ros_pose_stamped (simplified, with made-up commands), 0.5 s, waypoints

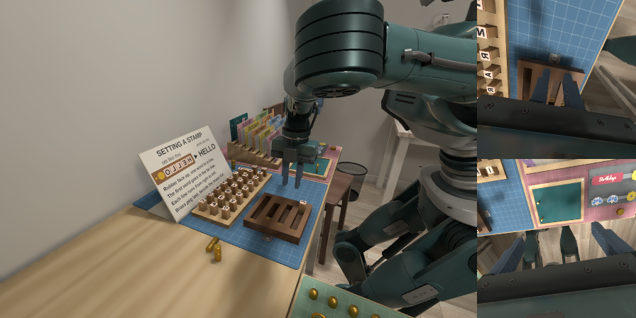R 331 -118 231, 0 0 -100, 0 -100 0, 110. L 360 154 75, 0 0 -100, -99 10 0, 23. Base. Camera 281 717 387, 35 -84 -40, -92 -38 -1
right_pose: {position: {x: 0.3314, y: -0.1184, z: 0.2314}, orientation: {x: 1.000, y: 0.000, z: 0.000, w: 0.000}}
right_gripper: {position: 0.1100}
left_pose: {position: {x: 0.3600, y: 0.1540, z: 0.0745}, orientation: {x: 0.671, y: -0.742, z: -0.002, w: 0.000}}
left_gripper: {position: 0.0229}
base: {forward: 0.0000, left: 0.0000, turn_left: 0.000}

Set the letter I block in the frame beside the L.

right_pose: {position: {x: 0.3312, y: -0.1183, z: 0.2315}, orientation: {x: 1.000, y: 0.000, z: 0.000, w: 0.000}}
left_pose: {position: {x: 0.4628, y: 0.0473, z: 0.0725}, orientation: {x: 0.674, y: -0.739, z: 0.002, w: 0.002}}
left_gripper: {position: 0.0259}
base: {forward: -0.0001, left: 0.0000, turn_left: 0.000}
